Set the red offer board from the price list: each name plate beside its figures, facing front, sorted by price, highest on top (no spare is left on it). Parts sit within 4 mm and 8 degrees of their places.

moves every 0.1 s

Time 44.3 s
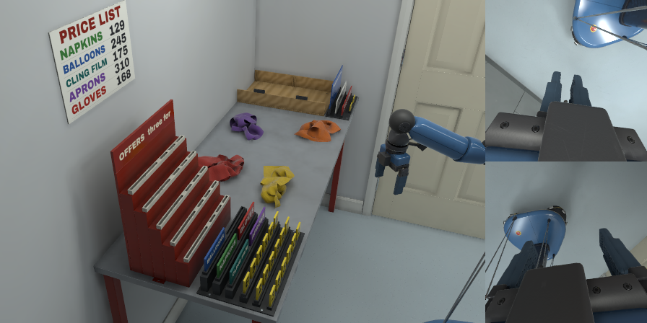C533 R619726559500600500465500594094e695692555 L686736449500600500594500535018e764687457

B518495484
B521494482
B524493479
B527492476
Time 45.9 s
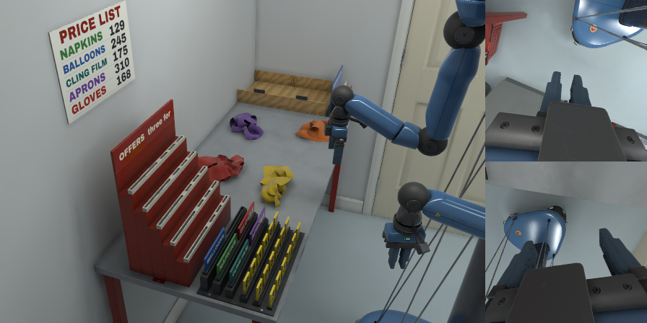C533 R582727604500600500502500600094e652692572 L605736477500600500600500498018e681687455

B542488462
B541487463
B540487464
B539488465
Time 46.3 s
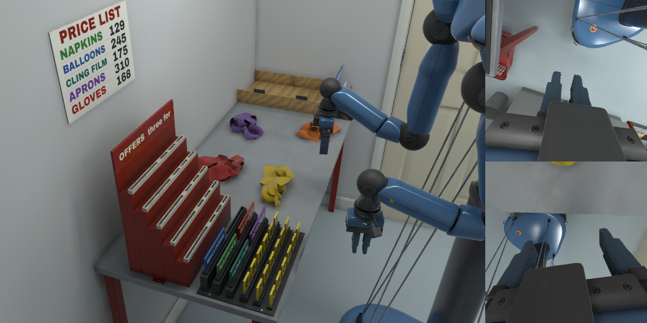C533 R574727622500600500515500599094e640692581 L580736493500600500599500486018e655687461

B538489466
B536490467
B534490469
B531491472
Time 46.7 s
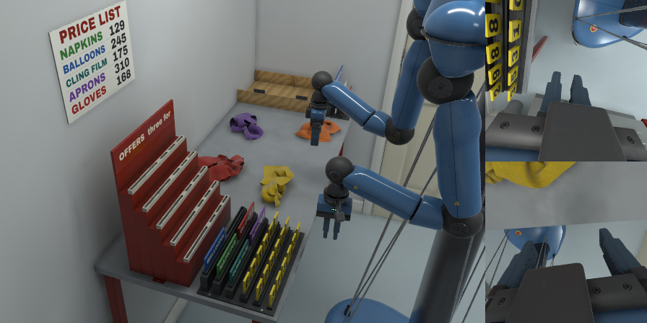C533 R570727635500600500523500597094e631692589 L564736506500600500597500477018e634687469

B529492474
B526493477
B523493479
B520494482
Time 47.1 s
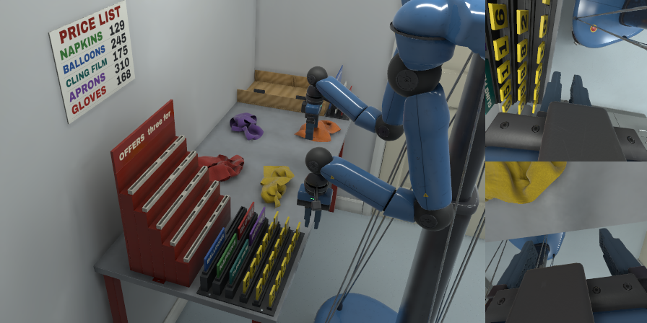C533 R567727647500600500531500595094e624692596 L551736519500600500595500469018e619687475

B517495485
B514496488
B511497491
B507499494
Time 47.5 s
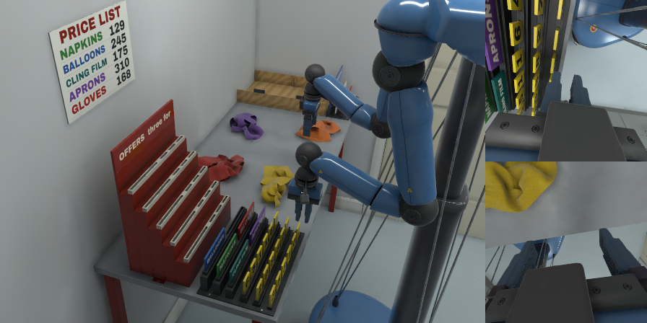C533 R565727653500600500534500594094e621692600 L545736525500600500594500466018e611687480

hold
hold
hold
hold
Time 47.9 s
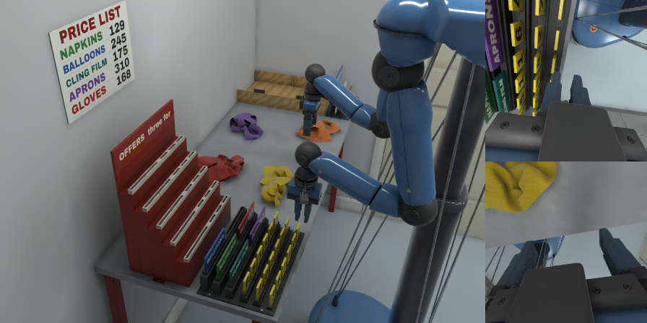C533 R566727652500600500535500594094e621692600 L545736525500600500594500466018e610687480

hold
hold
hold
hold
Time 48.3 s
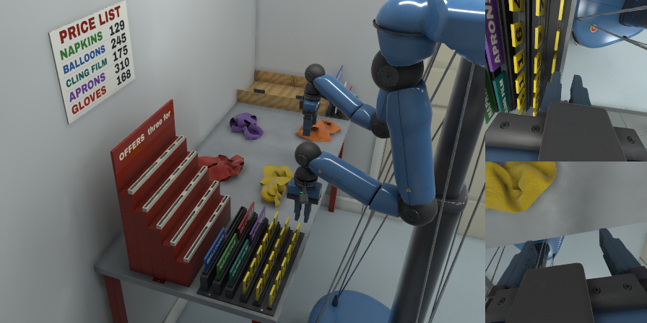C533 R566727653500600500535500594094e621692600 L545736525500600500594500466018e610687480

hold
L499511504
L496524510
L494534514
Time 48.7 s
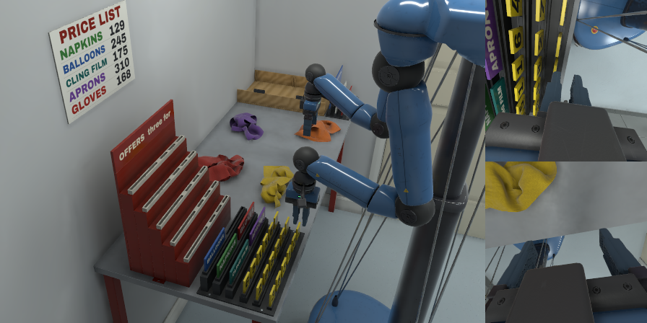C533 R566727653500600500535500594094e621692600 L544743528500600500594500466018e608688480

L493540516
L494540515500500501500
L496535511
L498520506
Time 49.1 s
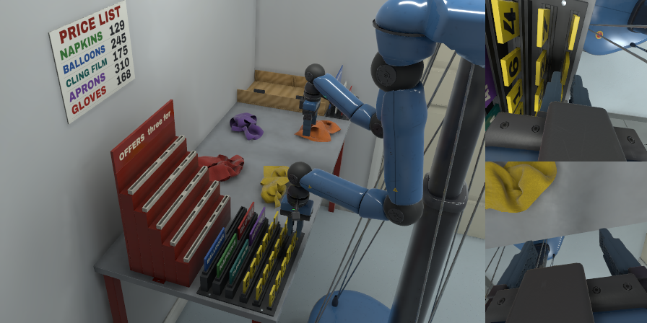C533 R566727653500600500535500594094e621692600 L542759534500600499594500466018e603689483

L499506501
hold
hold
L501506500
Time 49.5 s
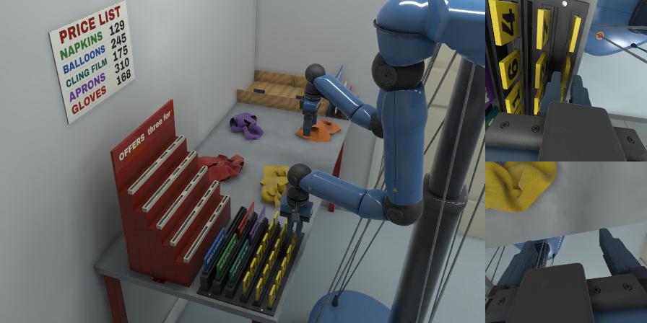C533 R566727653500600500535500594094e621692600 L542760534499600500594500466018e602690483

L501511500
L500509500
hold
L500501500
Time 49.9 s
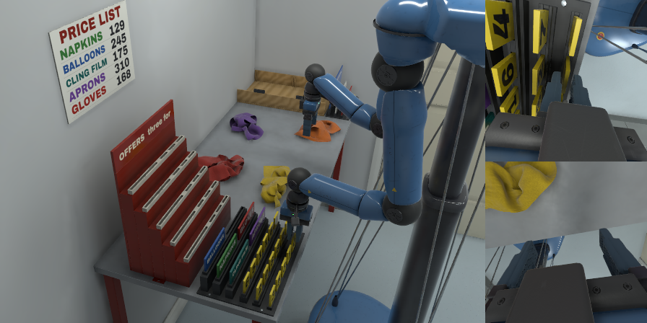C533 R566727653500600500535500594094e621692600 L542763534499600500594500466018e602690483

L500500500500500500482
hold
hold
hold
hold
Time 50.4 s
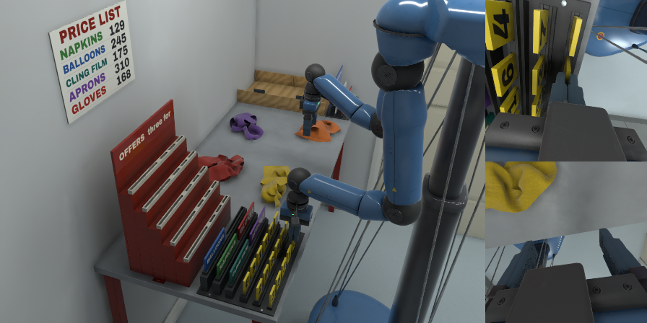C533 R566727653500600500535500594094e621692600 L542763534500600500594500466005e602690483

hold
L500499500
L500493500
L500485500
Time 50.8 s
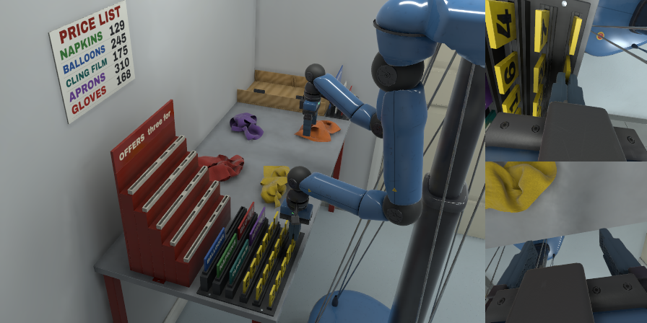C533 R566727653500600500535500594094e621692600 L542761534499600500594500466005e602690483

L498473501
L494461503
L487455507
L482454510501500501500
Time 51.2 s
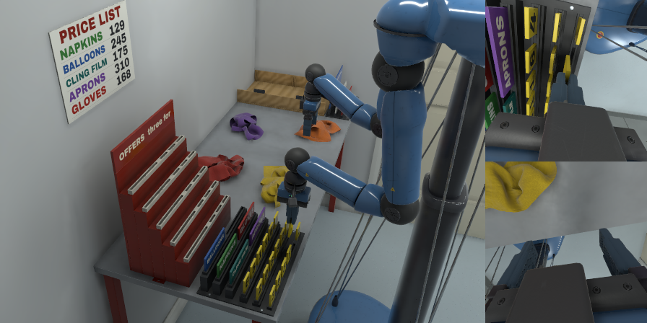C533 R566727653500600500535500594094e621692600 L539746535499600500594501466005e601690485

L477454512502500504500
L474456514502500507500
L471457515502500508500
L469459516503500509500
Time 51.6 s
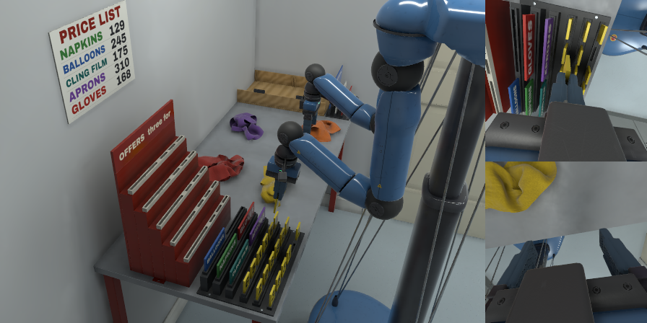C533 R566727653500600500535500594094e621692600 L526724542489599504593512466005e593692491

L467461518504500510500
L466462519504500510500
L464464519504500510500
L463466519503500509500
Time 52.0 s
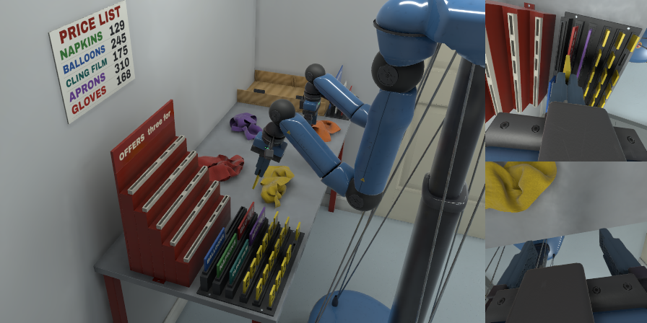C533 R566727653500600500535500594094e621692600 L512710549476597509591526467005e581692501

L462467520503500508500
L461469520503500508500
L460471521502500507500
L460472521502500505500
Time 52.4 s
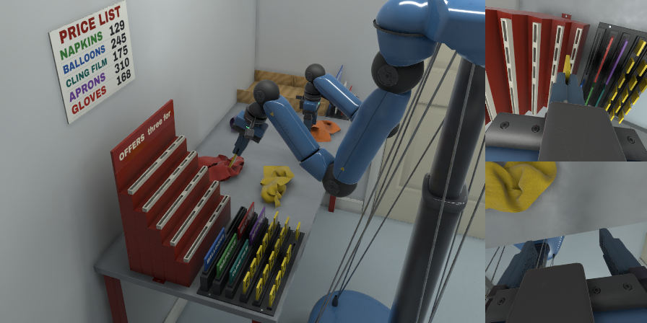C533 R566727653500600500535500594094e621692600 L493694560464592513587538468005e566689512

L459474521
L459476521
L458478521499500499500
L459480521499500496500
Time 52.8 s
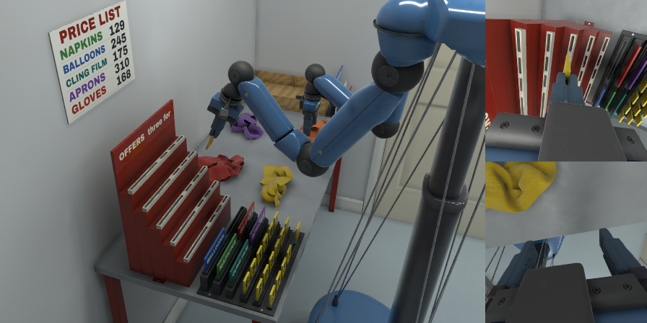C533 R566727653500600500535500594094e621692600 L476685568464592513587538468005e549680523

L459483521498500493500
L459487520497499491500
L463491518496500488500
L469496515495500486500
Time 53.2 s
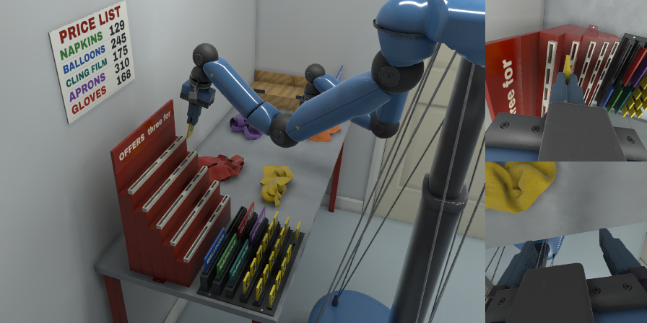C533 R566727653500600500535500594094e621692600 L457679577481598507592520466005e529662534

L474500512495500487500
L478504510496500488500
L483507508497500490500
L488509506498500494500
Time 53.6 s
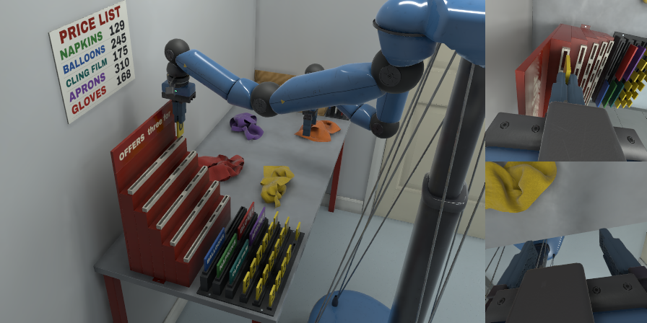C533 R566727653500600500535500594094e621692600 L448681581497600501594503466005e516641540

L494508503499500497500
hold
hold
hold
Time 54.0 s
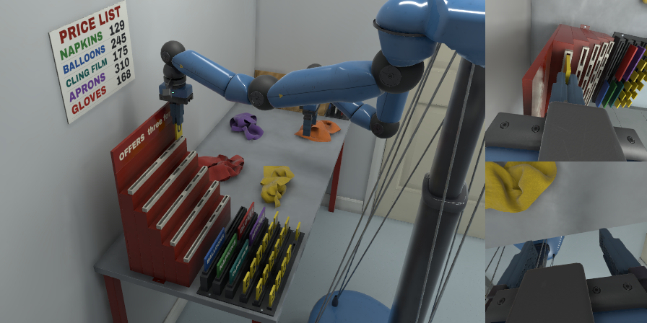C533 R566727653500600500535500594094e621692600 L446683582499600500594501466005e514636541

hold
hold
L501503500
L501505500
L501505500
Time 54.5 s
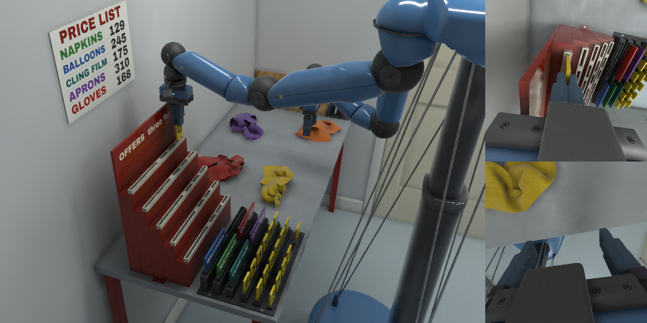C533 R566727653500600500535500594094e621692600 L447684582499600500594501466005e515637540

L500505499
L500505499
L500505500
L500505500
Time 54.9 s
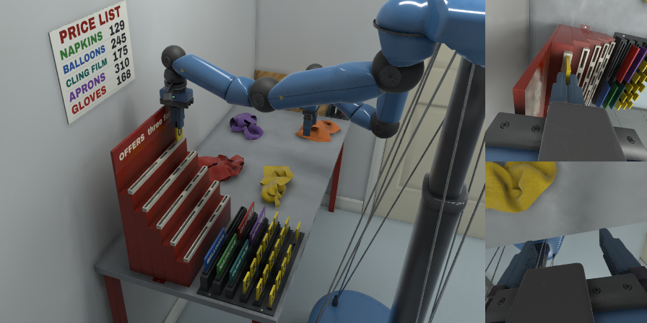C533 R566727653500600500535500594094e621692600 L447686582499600500594501466005e515638540

L500505500
L501505500
hold
hold
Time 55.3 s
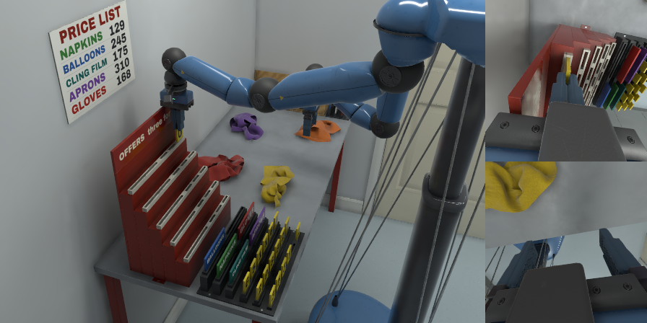C533 R566727653500600500535500594094e621692600 L447688582499600500594501466005e515638540

L500500500
hold
hold
hold
L500500500500500500513
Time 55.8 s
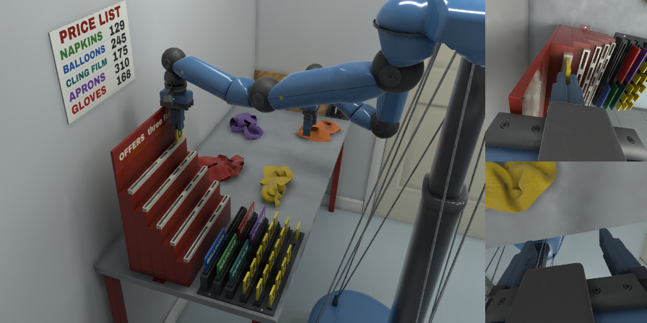C533 R566727653500600500535500594094e621692600 L447688582499600500594501466005e515638540

hold
hold
hold
hold
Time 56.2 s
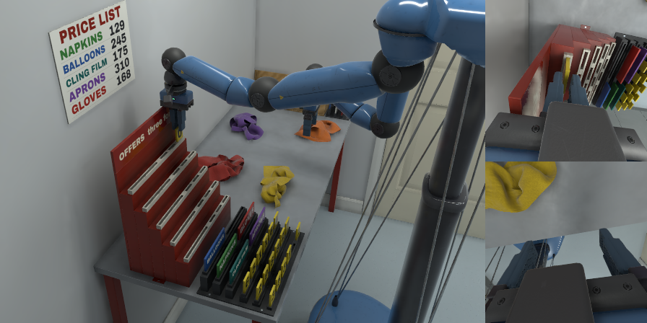C533 R566727653500600500535500594094e621692600 L447688582499600500594501466018e515638540

hold
L501497500
L501492500
L503489499501500502500
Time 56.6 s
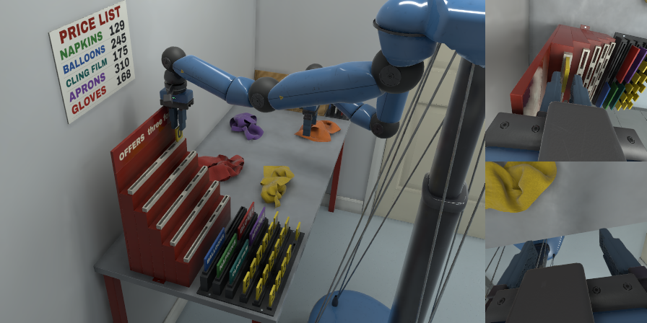C533 R566727653500600500535500594094e621692600 L447687582499600500594501466018e515638540

L510489497502500505500
L519494494503500508500
L526501491503500510500
L531506489503500511500
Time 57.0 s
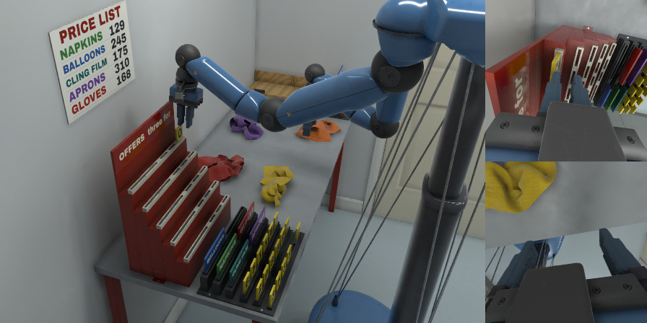C533 R566727653500600500535500594094e621692600 L454684580488599504593513466018e524654537

L537511487504500510500
L543517485503500508500
L545521484502500506500
L545523484501500504500
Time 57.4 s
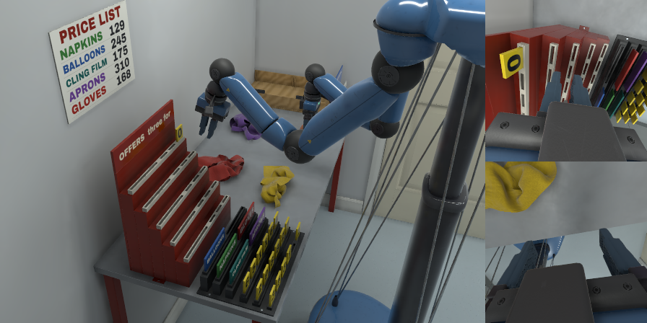C533 R566727653500600500535500594094e621692600 L472690574475596509591527467018e542675528

L545524485
L545526485
L545528485499500498500
L544528485499500496500
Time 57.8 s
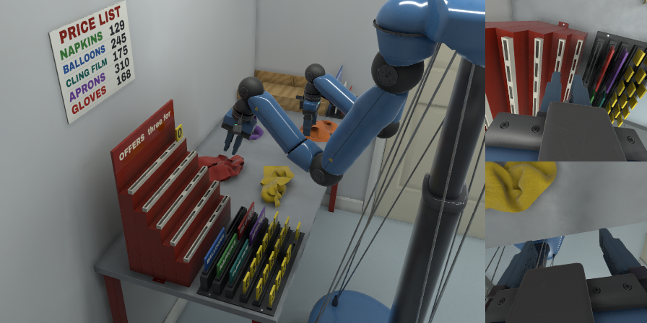C533 R566727653500600500535500594094e621692600 L489700568473596509590528467018e560686518

L544529485498500495500
L544530485497500493500
L543531485497500492500
L542532485497500491500
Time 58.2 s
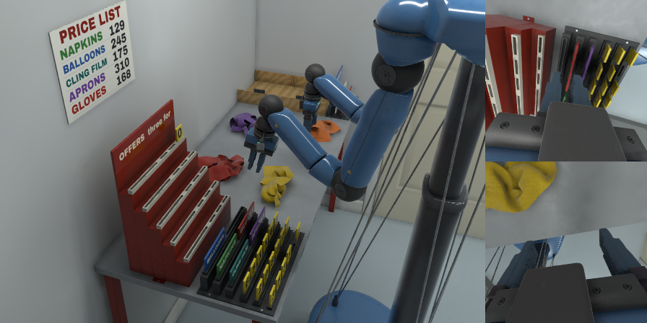C533 R566727653500600500535500594094e621692600 L511715560483598506592518466018e574691508

L541534485497500491500
L541535486497500491500
L540536486497500492500
L538537487497500493500
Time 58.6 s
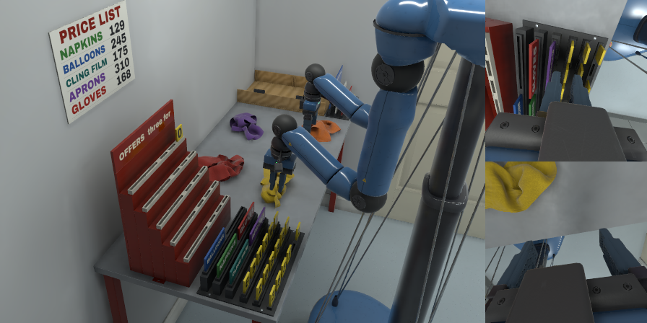C533 R566727653500600500535500594094e621692600 L529731554496600501594504466018e585692497

L535538488
L532540489500500498500
L527541490500500499500
L521541492
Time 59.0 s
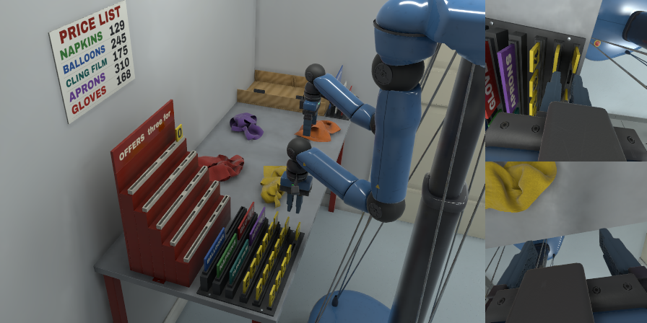C533 R566727653500600500535500594094e621692600 L543748549500600499594500466018e594691487

L513533495
L506522498
L502511500
L500504500
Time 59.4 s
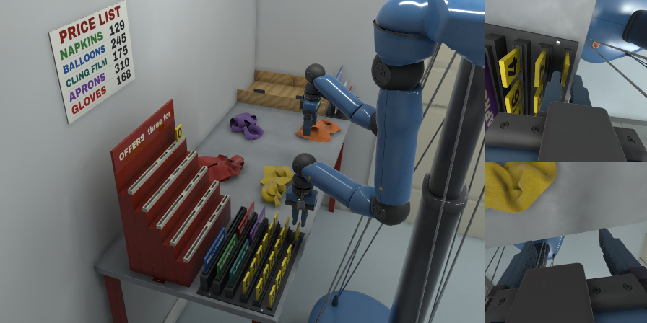C533 R566727653500600500535500594094e621692600 L547759548500600499594500466018e595691485

hold
hold
L500506501
L499512502
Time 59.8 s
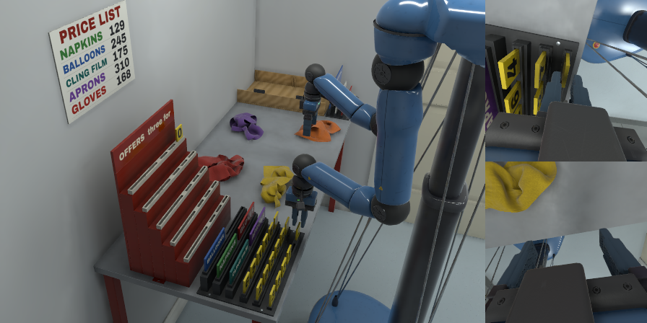C533 R566727653500600500535500594094e621692600 L547761548500600500594500466018e595691485

L499509501
L500504500
hold
L500500500
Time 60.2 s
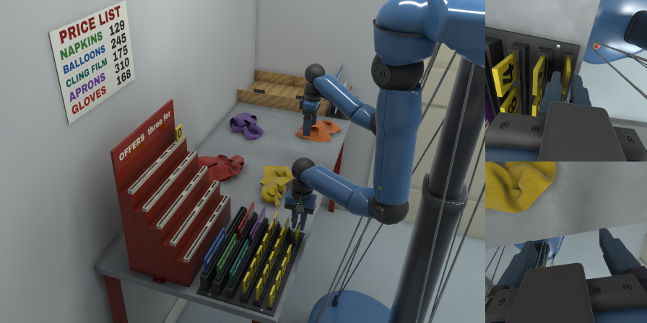C533 R566727653500600500535500594094e621692600 L547763548500600499594500466018e594691486

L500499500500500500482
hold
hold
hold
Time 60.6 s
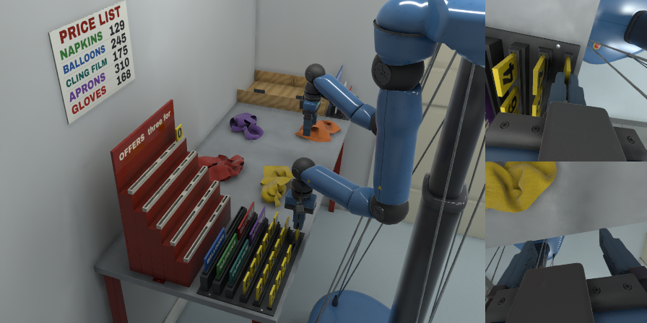C533 R566727653500600500535500594094e621692600 L547763548500600499594500466007e594691486

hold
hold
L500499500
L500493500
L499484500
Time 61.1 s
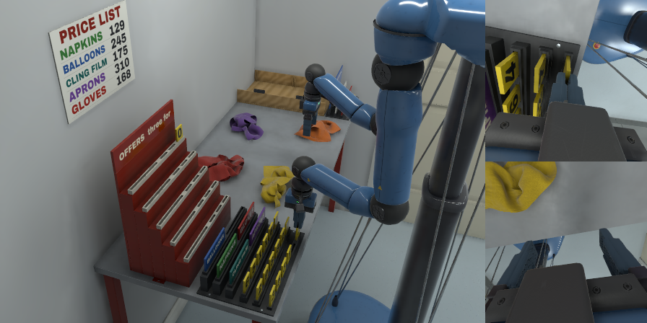C533 R566727653500600500535500594094e621692600 L547761548500600499594500466005e594691485

L495471501
L490460502
L482455504
L474454506500500501500
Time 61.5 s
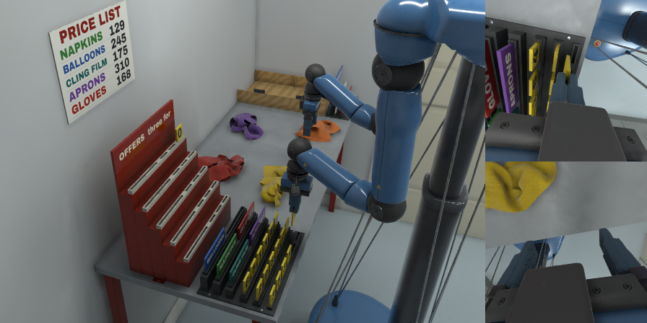C533 R566727653500600500535500594094e621692600 L541743549500600500594500466005e593691488

L469455507501500504500
L467457507502500506500
L465458507503500508500
L463459507503500510500
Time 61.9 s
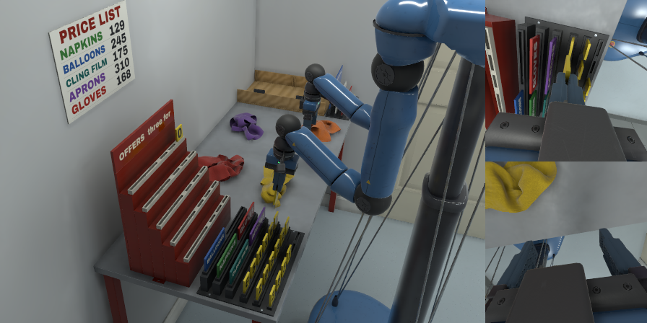C533 R566727653500600500535500594094e621692600 L527726552491600503594509466005e586692496

L461460507503500511500
L459462508504500511500
L458464508504500510500
L457465508503500509500
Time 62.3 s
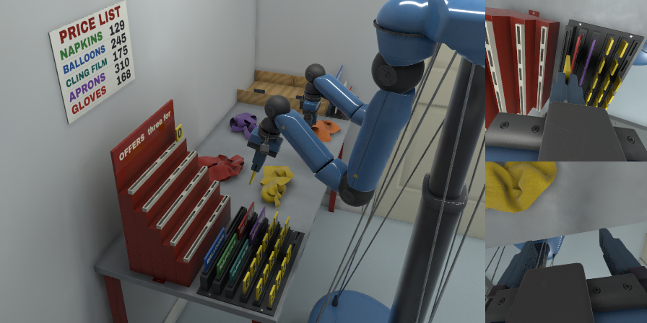C533 R566727653500600500535500594094e621692600 L507707556474596509590527467005e577691505

L456466509503500508500
L455467509503500508500
L455469509502500507500
L455471509501500505500
